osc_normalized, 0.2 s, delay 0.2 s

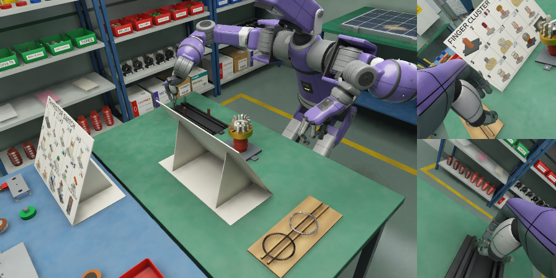R 467 -447 68, -1 0 -100, 1 -100 0, 2, tips 15 34 124, 16 58 125, 6 44 73, -10 40 64. L 440 305 203, 0 0 -100, -90 43 0, 33, tips 15 -22 124, 24 -71 125, 6 -71 125, -10 -40 66. Base. Camera 1175 740 794, -49 -65 -58, -76 64 -7

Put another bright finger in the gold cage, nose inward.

[0.015, 0.244, 0.207, 0.001, -0.005, 0.222, 1.00, 0.000, 0.000, 0.000, 0.006, -0.003, 0.001, 0.000, 0.001, -0.010, 0.000, 0.000, -0.009, 0.000, 0.000, 0.000, 0.000, 0.000, 0.000, 0.30, 0.000, 0.000, 0.000, 0.000, 0.000, 0.000, 0.000, 0.000, 0.000, 0.000, 0.000, 0.000, 0.000, 0.000, 0.000]
